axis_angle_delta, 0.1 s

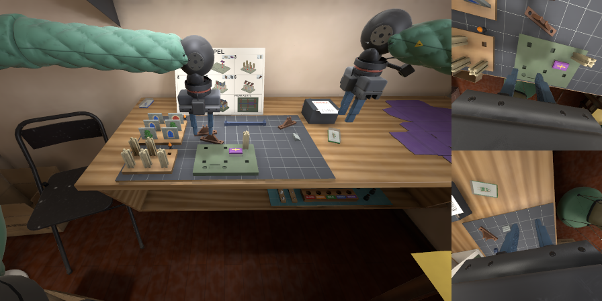R 705 -224 182, 1 0 -100, -97 -23 0, 34. L 598 193 136, 0 0 -100, 22 -98 0, 36. Camera 145 18 462, 74 17 -65, 22 -98 0

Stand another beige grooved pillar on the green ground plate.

right position: 0.0 0.0 0.0
left position: -2.8 4.6 -0.2; rotation: 0.13 0.15 0.98 0.5
